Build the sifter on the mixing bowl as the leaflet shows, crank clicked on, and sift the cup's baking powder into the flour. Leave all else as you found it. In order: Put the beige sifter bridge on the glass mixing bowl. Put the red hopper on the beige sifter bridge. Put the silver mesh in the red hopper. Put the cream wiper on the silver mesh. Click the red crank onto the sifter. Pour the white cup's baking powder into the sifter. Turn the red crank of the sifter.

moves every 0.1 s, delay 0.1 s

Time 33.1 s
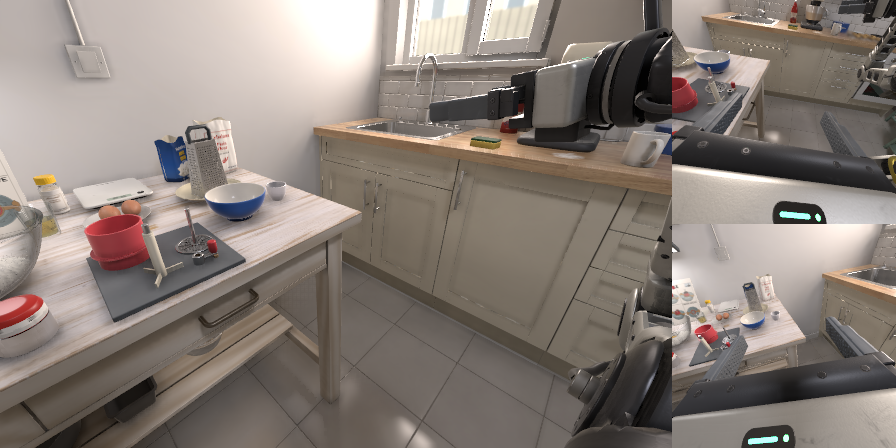C526 R536507343449516584584488553110e592565304 L430534281559525577577511437110e386577196 E462527

hold
E509500
E533501
E566502
E599503
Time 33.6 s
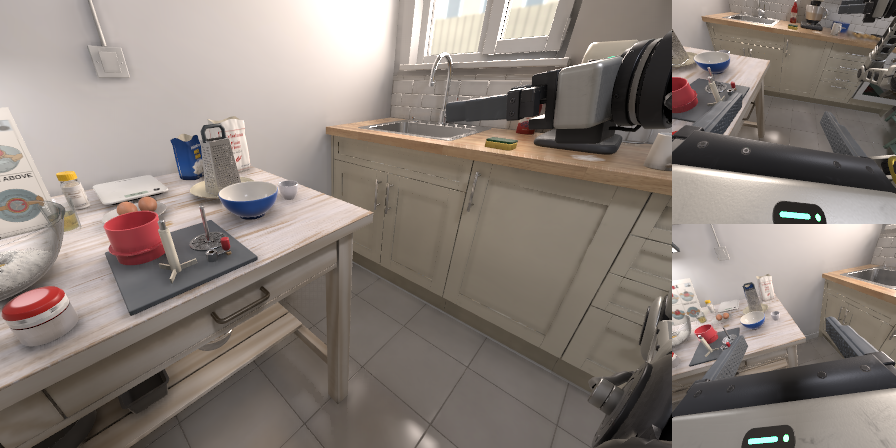C526 R544507339455516588587488547110e597565297 L435534285565525572572511432110e384577204 E466527

E623503
E633503
E627503
E607503
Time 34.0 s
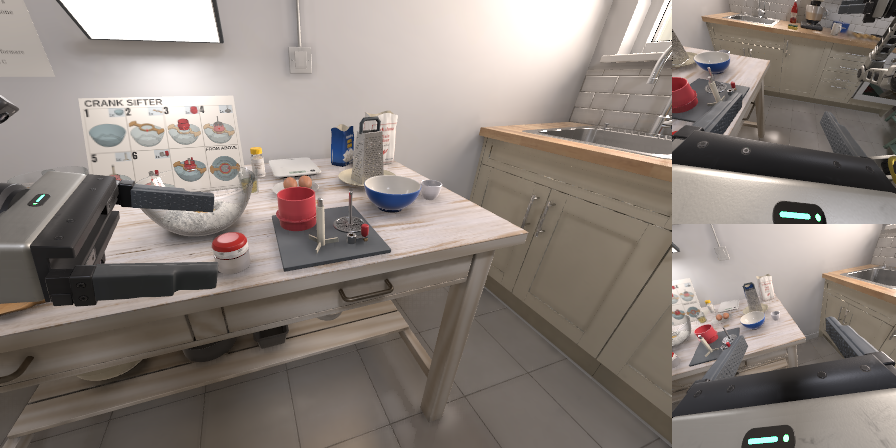C527 R594507301504516599599488498110e620564238 L472534307592525531529511405110e388577261 E496528

E574502
hold
hold
hold
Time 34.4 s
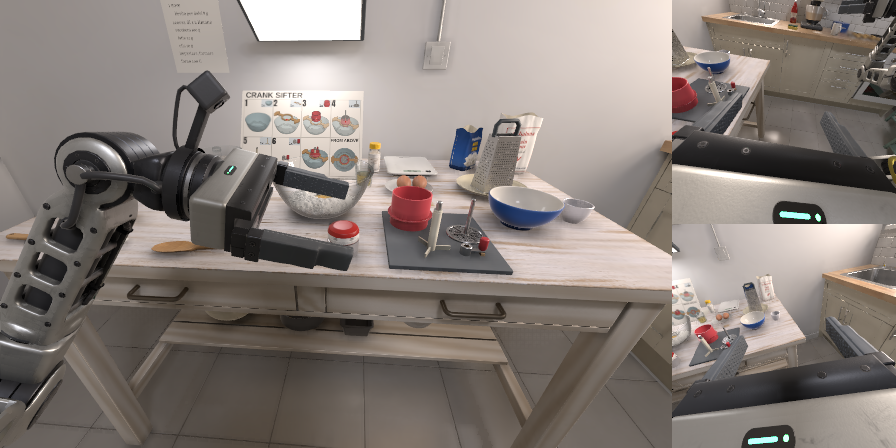C528 R613507266534516593594488468110e617564198 L499533310597525501498511401110e405577292 E514529

hold
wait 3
E508500
E531500
E563500
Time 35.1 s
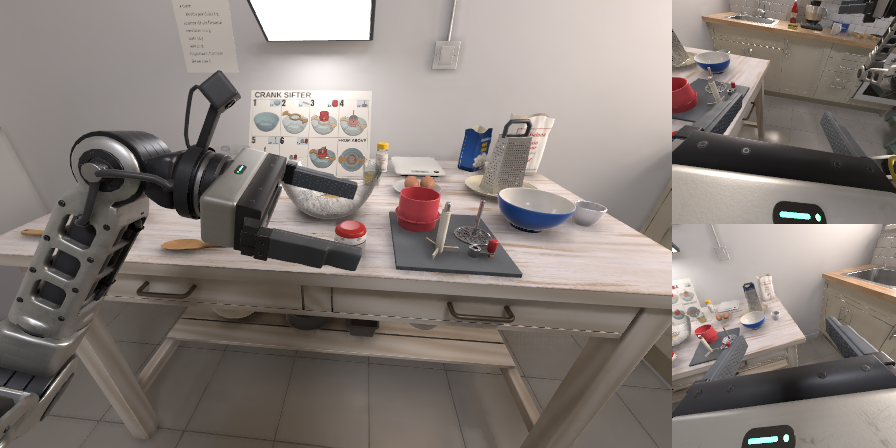C528 R614507263537516592593488465110e617564195 L501533310597525498496511401110e407577295 E515529

E596500
E620500
E629500
E621500
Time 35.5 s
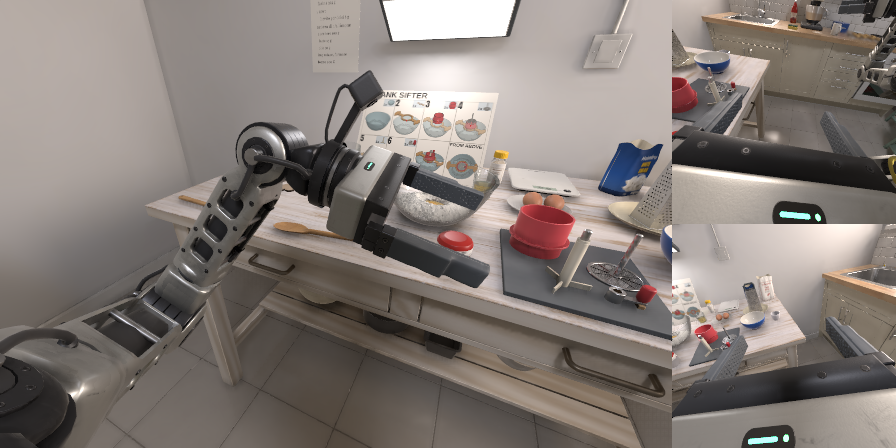C528 R619507213570516570572488431110e595564149 L534533301588525460457511410110e442577323 E538529

E598500
E564500
hold
hold
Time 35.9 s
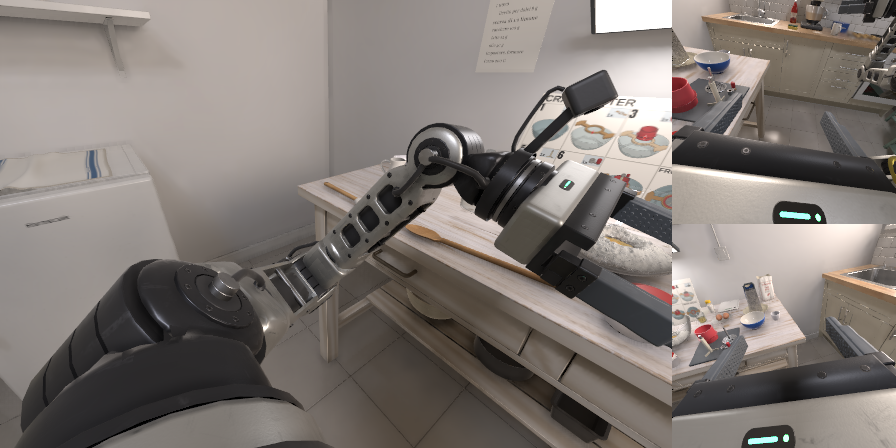C528 R605506165592516537539488409110e557564116 L561533279566525429425511434110e485577336 E562529

hold
hold
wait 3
R500497500e500497500 L500497500e500497500
R500490500e500490500 L500490500e500490500
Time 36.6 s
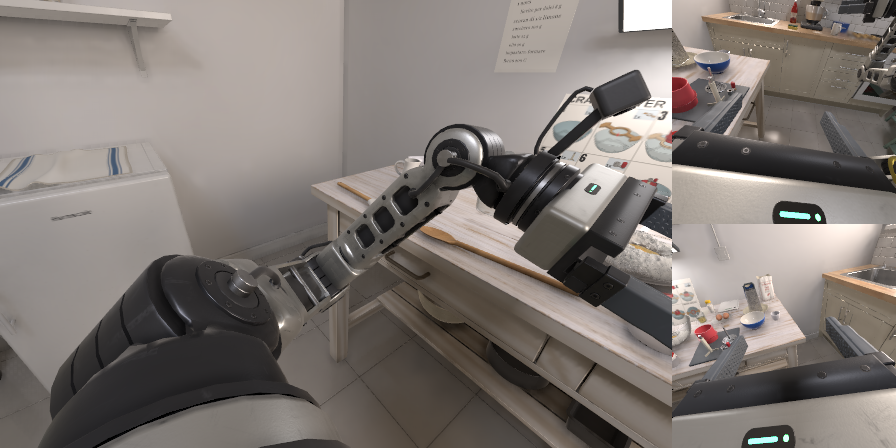C528 R603507162593516534536488408110e555564114 L562533277564525427424511436110e488577337 E563529

R500482500e500482500 L500482500e500482500
R500476500e501476499 L500476500e501477501
R500474500e501473498 L500474500e503475501
R500476500e501475499 L500476500e502477501
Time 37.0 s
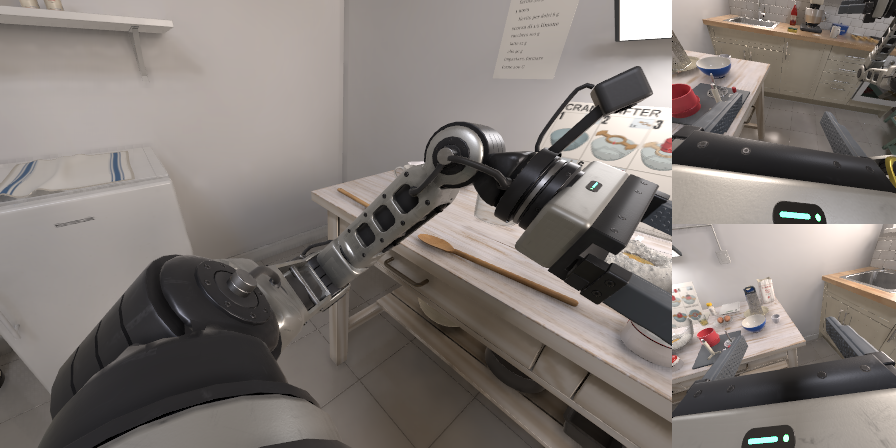C528 R603506162593516534536488408110e555562114 L562533277564525427423511436110e488575337 E563529

R500479500e500479500 L500479500e500479500
R500479500e500479500 L500479500e500479500
R500479500e500479500 L500479500e500479500
R500480500e500480500 L500480500e500480500
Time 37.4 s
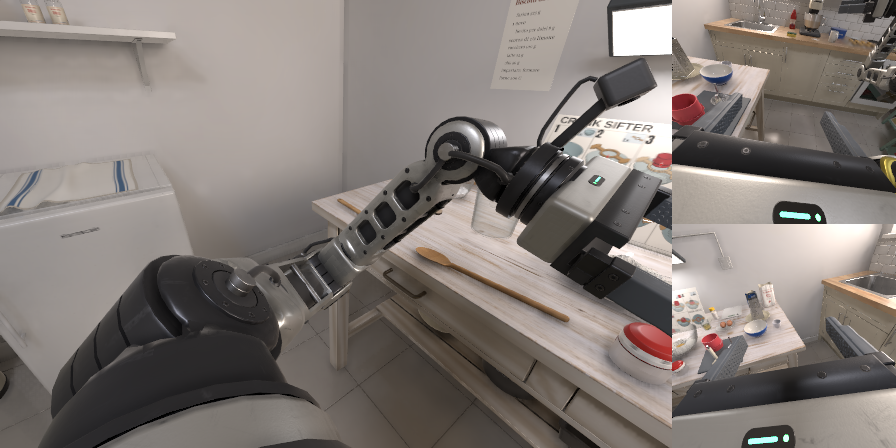C528 R603505162592516534536488408110e555562114 L562532277564525427423510436110e489576337 E563529

R500484500e499485501 L500484500e498483499
R500491500e498492503 L500491500e496489498
hold
hold
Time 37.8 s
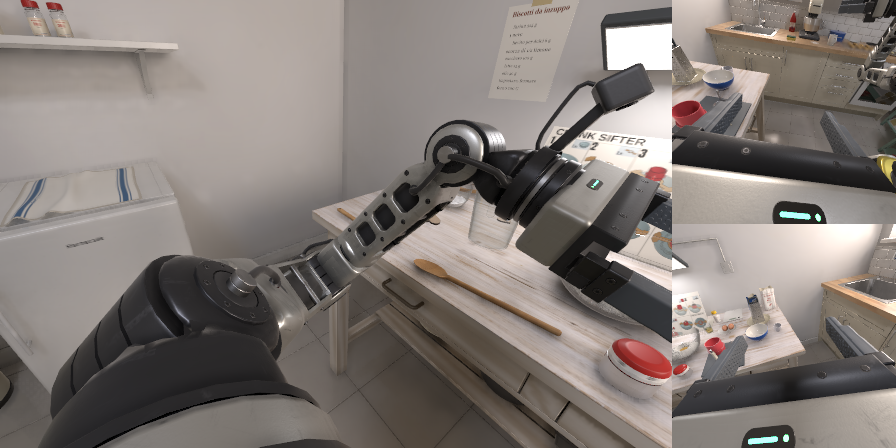C528 R603506162593516534536488408110e555564114 L562533277564525427423511436110e488577337 E563529

hold
hold
R500500501 L500500501
R503502505500499502500 L500501506500497501500
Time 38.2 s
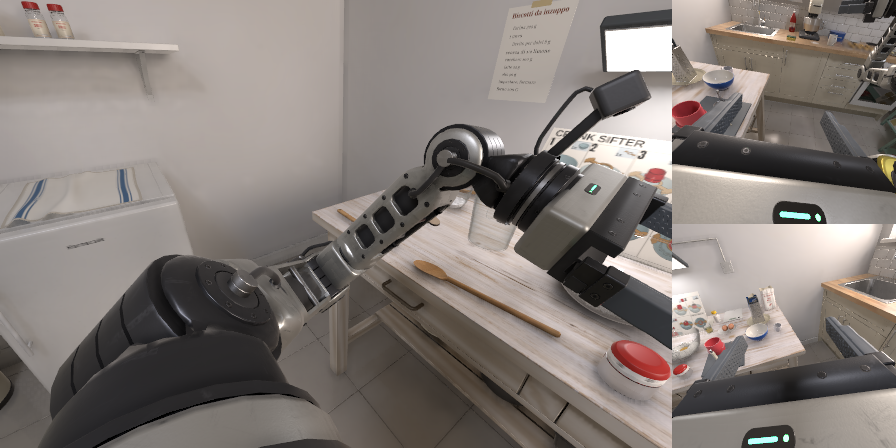C528 R603507162592516534536488408110e555564114 L562533277564525427423511436110e488577337 E563529

R507504511501498504500 L501503512500493503500
R512508521502497506500 L501505523499487505500
R516513529502497509500 L502508533499481507500
R518519535501497512500 L502511542499477508500
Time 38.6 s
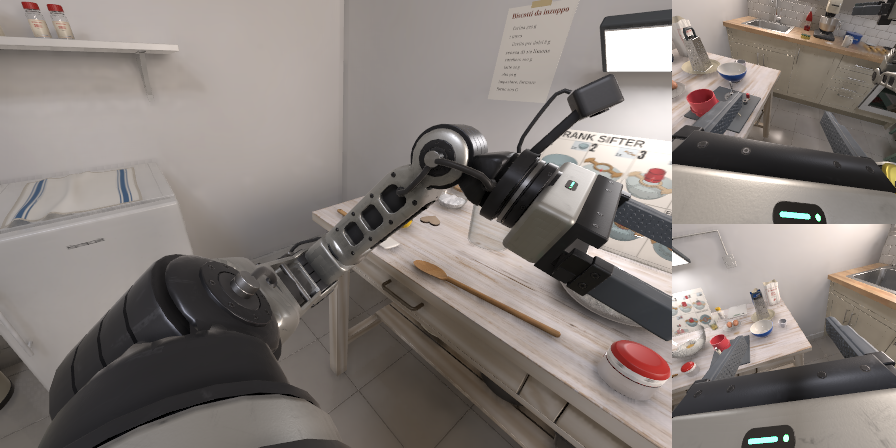C528 R607509169590522538540492409110e555561114 L563535285572528437433506426110e483576338 E563529

R520524538500497514500 L502512547499474509500
R520529537499500515500 L501512549498473510500
R519534533498503515500 L500512549498473510500
R518541526497507516500 L499512549499473510500e484487505
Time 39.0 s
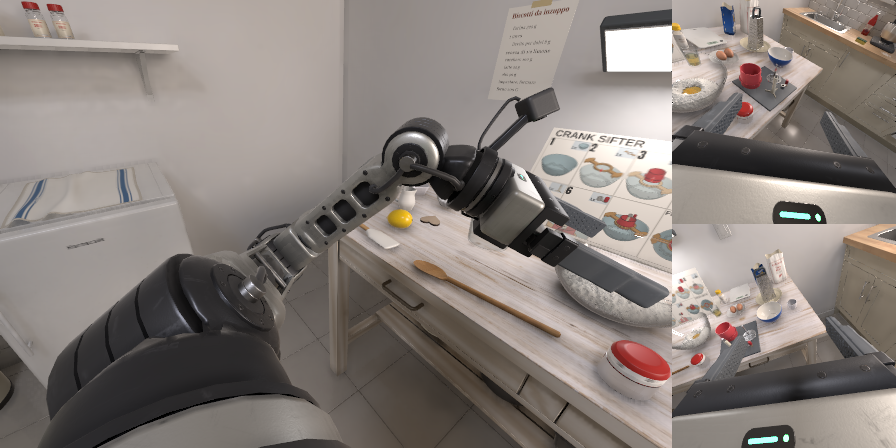C528 R616520184583541539542501409110e557549111 L563540305586538467465497406110e470571342 E563529

R518546517496510516500 L499513549499473510500
R517548507495512515500 L499513550499473510500
R515548498495514514500 L498513550499472510500
R512543491496514511500 L496512549499472510500
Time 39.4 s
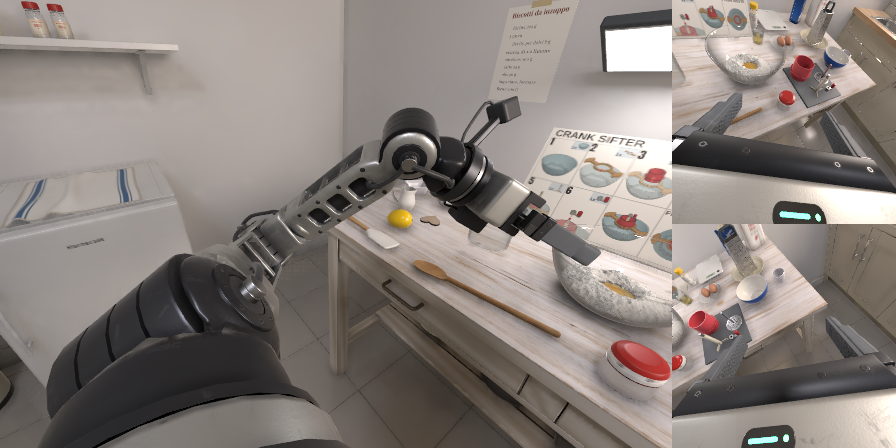C528 R623540190576561523527503404110e560532112 L563546326586551501506493400110e464565344 E563529

R508536488496513508500 L496512549499473510500
R505525489497510506500 L495512548499473510500
R503515492498506504500 L495512547498473510500
R501507496 L495511543499475509500
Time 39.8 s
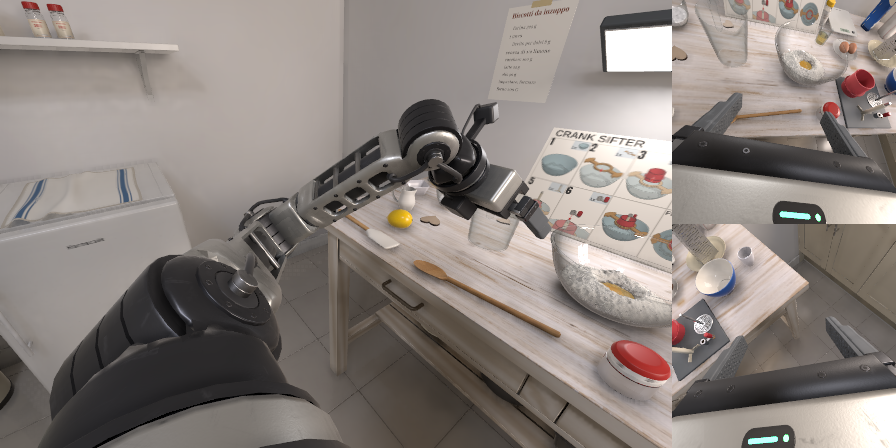C528 R627554186571570507510500400110e563526115 L561551347570563533546494411110e467561346 E563529

L495510537499479508500
L496507526499485506500
L498504515500491504500
R500500500 L499502507500496502500
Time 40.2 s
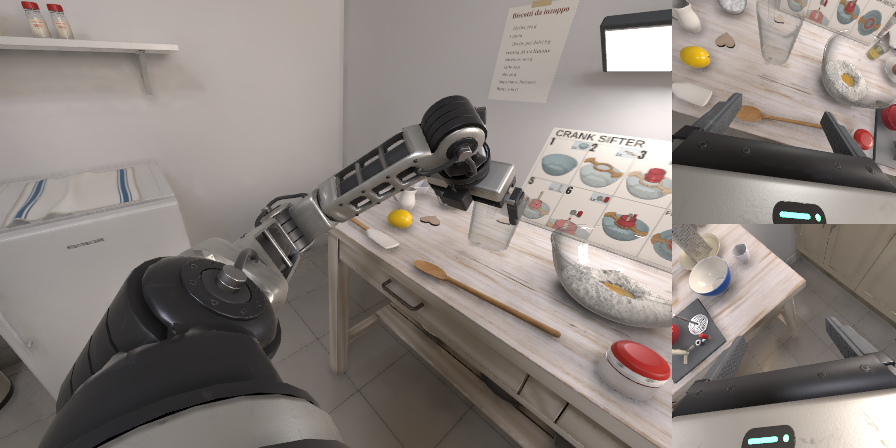C528 R627555185570571506509500400110e563526115 L559555361552570549569499428110e473559347 E563529

hold
hold
hold
B500500502
B500500507
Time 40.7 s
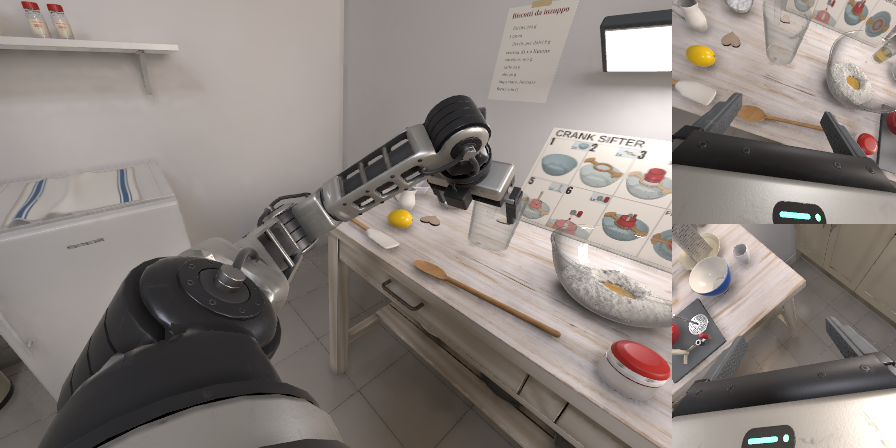C528 R627555185570571506509500400110e563526115 L559555362550571550571500429110e475559347 E563529

B499500515
B499500524
R500499501 L499500500500499500500 B499500532
B499500540
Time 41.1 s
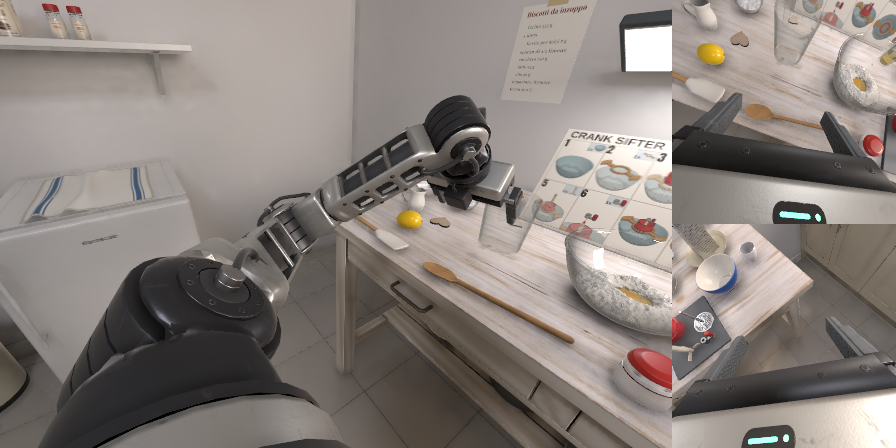C528 R627555185570571506509500400110e563526115 L559555362550571550570500429110e475559347 E563529

B499500547
B498500553
R500500501 L500500501 B498500559
B498500565
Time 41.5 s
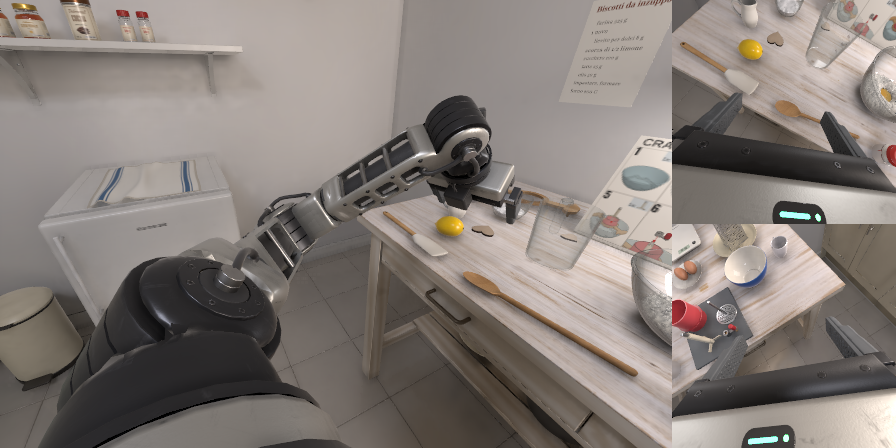C528 R627555185570571506509500400110e563526115 L559555362550571550571500430110e475559347 E563529

L499500501 B498500570
B498500574
R500500500 B497500578
B497499580
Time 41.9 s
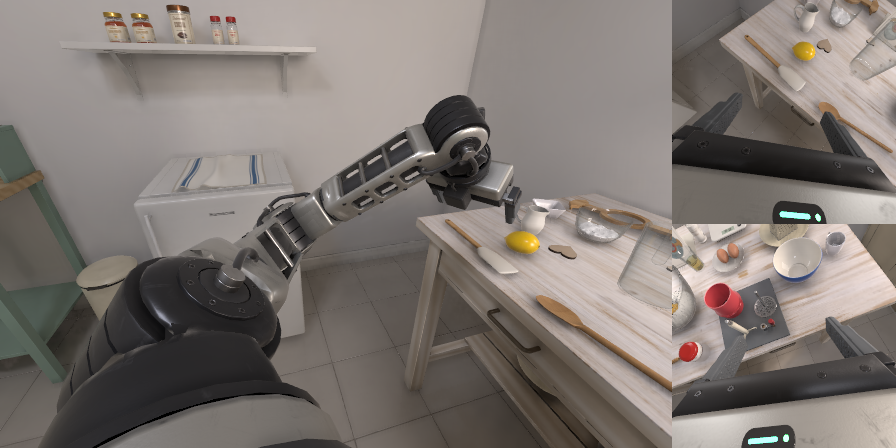C528 R627555186570571506509500400110e563525115 L559555363550571550571500430110e474559347 E563529

B497499582
R500500500 B498500583
B498500583
B497500583
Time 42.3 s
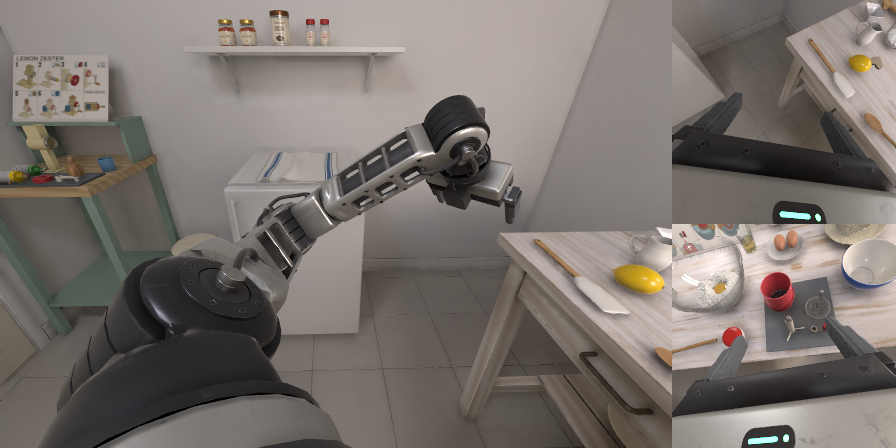C528 R627555186570571506509500400110e563525115 L559555363550571550571500430110e474559347 E563529

B497500581
B498500579
L500500500 B498500575
B498500572
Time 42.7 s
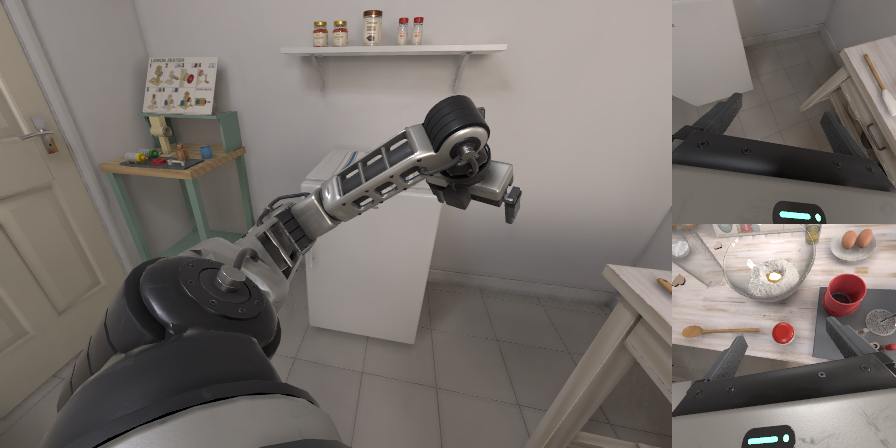C528 R627555186570571506509500400110e563525115 L559555363550571550571500430110e474559347 E563529

B497500567
B498500562
R500500499 B498500556
L501500500 B499500550
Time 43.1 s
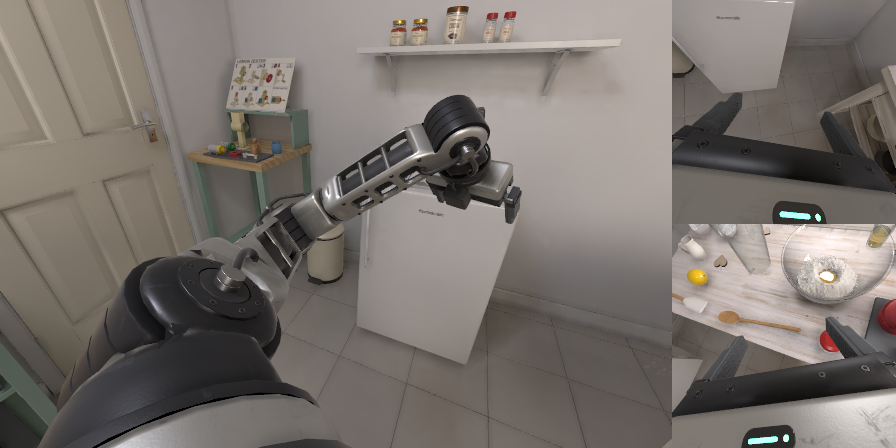C528 R627555186570571506509500400110e563525115 L559555363550571550571500430110e474559347 E563529

B499500542
B499500535
R500500499 L501500499 B499500527
B499500519
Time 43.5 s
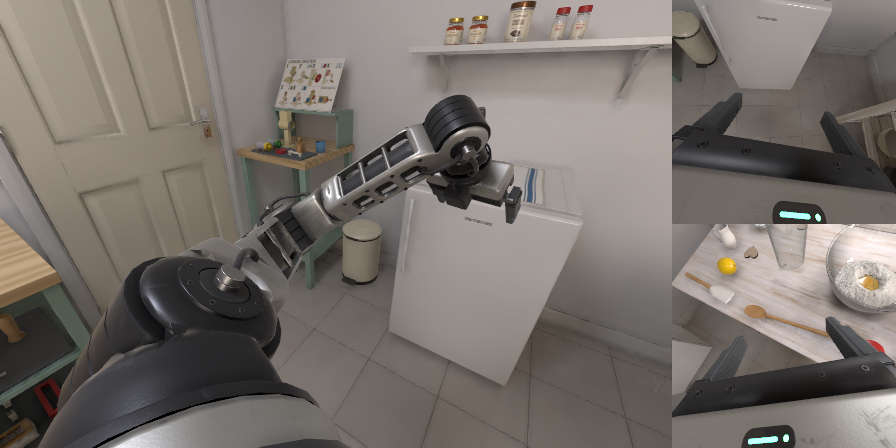C528 R627555186570571506509500400110e563526115 L559555363550571550571500430110e474559347 E563529

B499500511
R499500499 L501500500 B501500504
B506500500
B513500500
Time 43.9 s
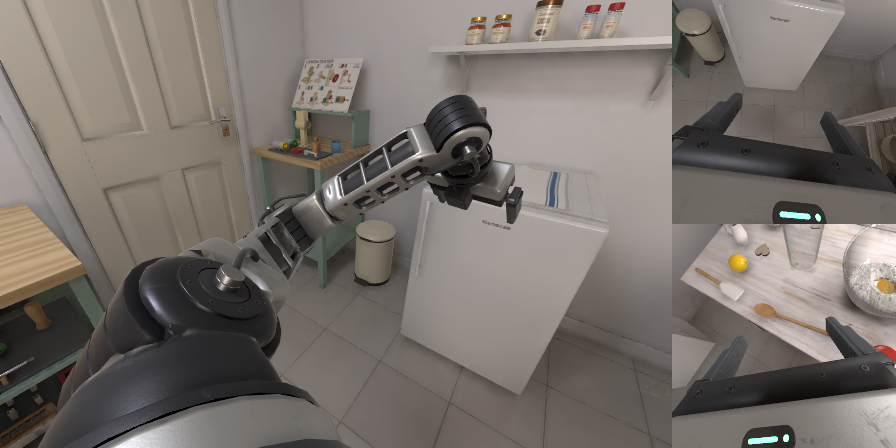C528 R627555185570571506509500400110e563526115 L559555362550571550571500430110e475559347 E563529

L501501500 B520500500
B528500501
B535500501
B541500501
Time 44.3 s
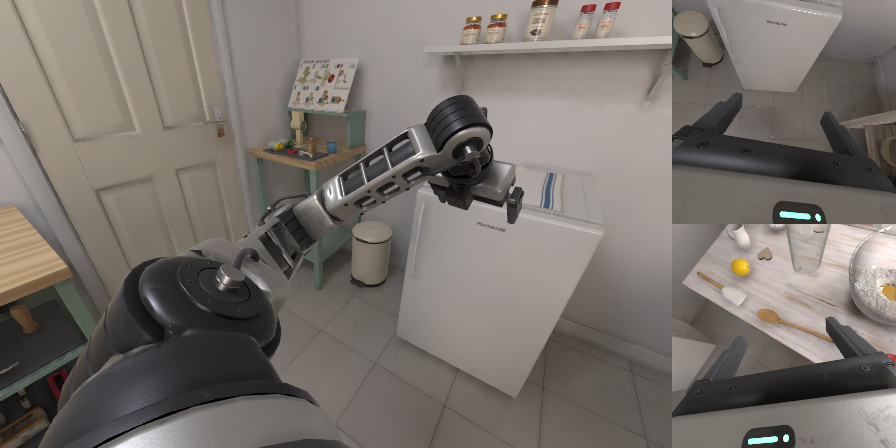C528 R627555185571571506509500400110e563527115 L559555362550571550571500430110e475559347 E563529

B547500501
B553500501
B558500501
B562500501
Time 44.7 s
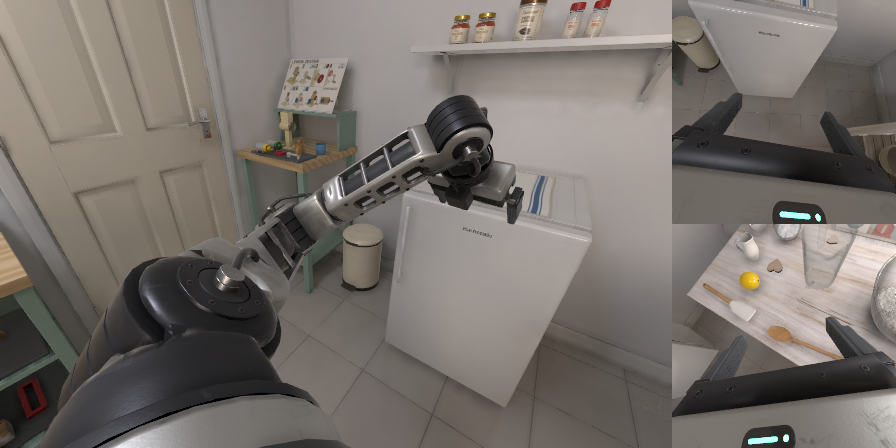C528 R627555185570571506509500400110e563526115 L559555362550571550571500430110e475559347 E563529

B565500501
B568500501
B570500501
B572500502
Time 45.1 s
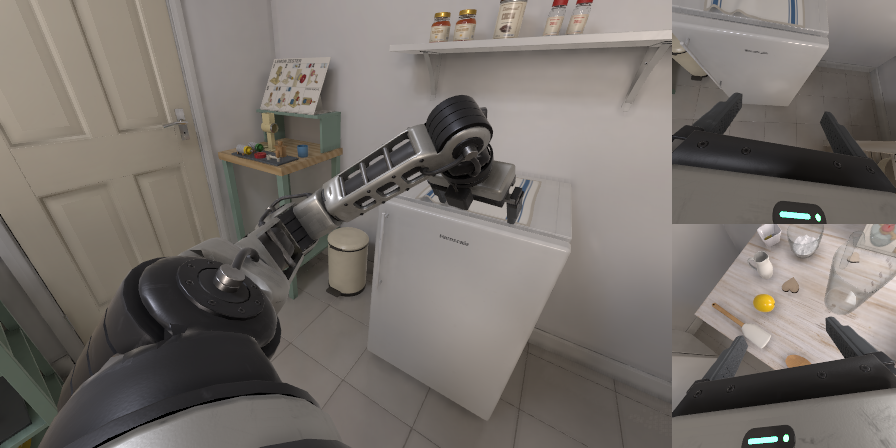C528 R627555185570571506509500400110e566526116 L559555362550571550571500430110e478559348 E563529

B572500502
B572500501
B571500501
B569500501
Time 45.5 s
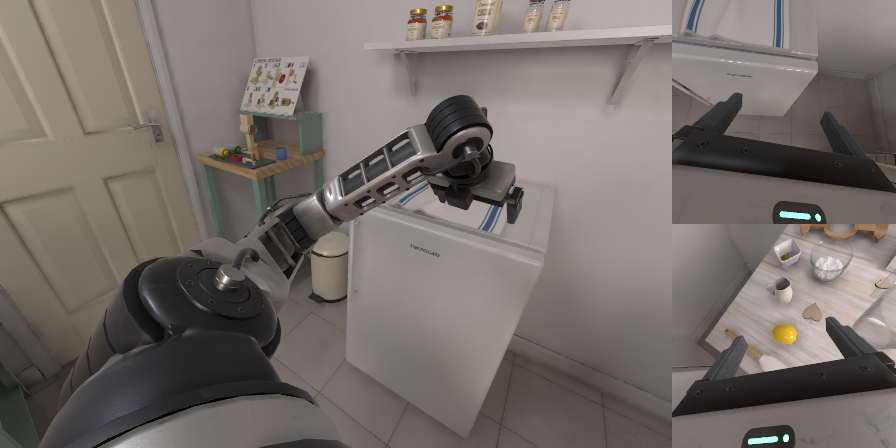C528 R627555185570571506509500400110e563526115 L559555362550571550571500430110e475559347 E563529

B566500501
R500500500 B562500501
B558500501
B554500501
